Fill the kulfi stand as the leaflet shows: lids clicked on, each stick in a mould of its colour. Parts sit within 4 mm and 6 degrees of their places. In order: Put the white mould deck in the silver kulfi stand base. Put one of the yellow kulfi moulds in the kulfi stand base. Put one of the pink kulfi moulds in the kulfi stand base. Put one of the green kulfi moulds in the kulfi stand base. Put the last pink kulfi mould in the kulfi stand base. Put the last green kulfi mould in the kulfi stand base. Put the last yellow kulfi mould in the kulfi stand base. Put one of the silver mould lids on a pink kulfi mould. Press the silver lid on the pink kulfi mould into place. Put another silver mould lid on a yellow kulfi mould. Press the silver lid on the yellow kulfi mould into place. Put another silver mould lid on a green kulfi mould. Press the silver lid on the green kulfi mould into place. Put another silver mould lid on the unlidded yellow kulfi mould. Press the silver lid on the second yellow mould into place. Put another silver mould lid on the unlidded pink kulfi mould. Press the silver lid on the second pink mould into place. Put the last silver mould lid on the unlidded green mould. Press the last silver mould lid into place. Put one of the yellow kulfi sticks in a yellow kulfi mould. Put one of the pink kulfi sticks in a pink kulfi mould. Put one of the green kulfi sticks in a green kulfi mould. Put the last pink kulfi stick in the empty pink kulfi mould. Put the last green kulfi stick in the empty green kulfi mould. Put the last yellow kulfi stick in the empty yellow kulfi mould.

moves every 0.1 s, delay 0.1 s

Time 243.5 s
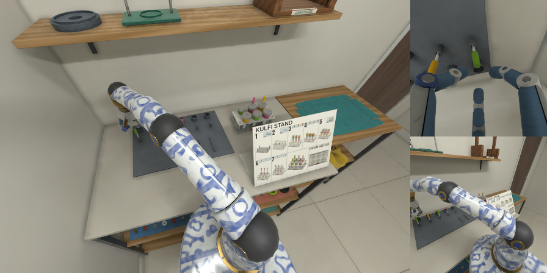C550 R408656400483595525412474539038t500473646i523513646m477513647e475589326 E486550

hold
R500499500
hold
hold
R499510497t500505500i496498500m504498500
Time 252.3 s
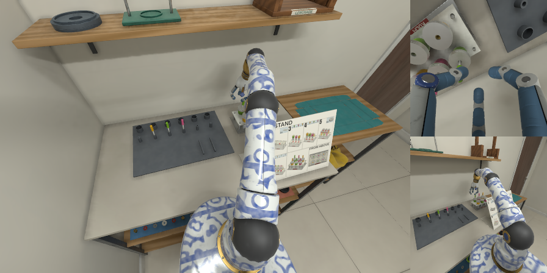C550 R546644440491597524430477568037t500473646i523513646m477513647e541581345 E486550

R450507483501496500500
R450508483501496501500
R449508483501496501500
R450507484501497500500
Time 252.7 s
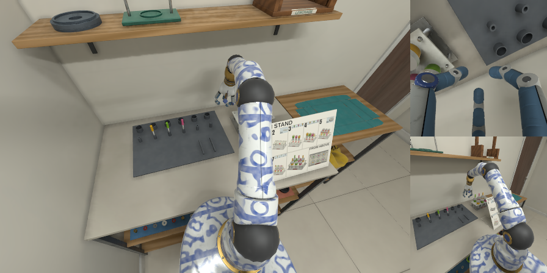C550 R523647433489596525427475563038t500473646i523514646m477514647e531569338 E486550

R450507484501497500500e474491491
R450508484501496500500
R450508484501496500500
R450508483501497500500
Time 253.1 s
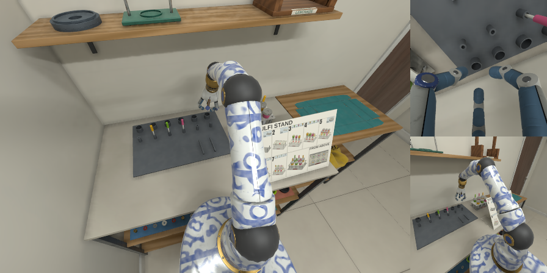C550 R501650426488596527424474559038t500473646i523514646m477514647e521564334 E486550

R449507484501496500500
R452507485501496500500
R457507486501497500500
R466505489
